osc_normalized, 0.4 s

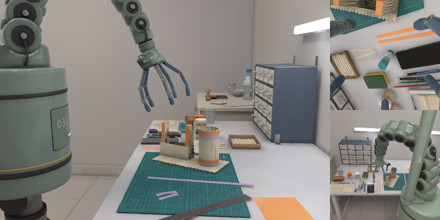R 419 284 183, 34 1 -94, -29 95 -9, 149, tips 0 -81 192, 77 -25 192, 47 65 192, -47 65 192, -77 -25 191. Camera 520 -883 356, -9 98 -17, 100 9 -1

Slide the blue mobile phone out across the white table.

[-0.236, 0.345, -0.355, -0.004, -0.093, 0.074, -0.64, 0.000, 0.000, 0.000, 0.000, 0.000, 0.000, 0.000, 0.000, 0.000, 0.000, 0.000, 0.000, 0.000, 0.000, 0.000]
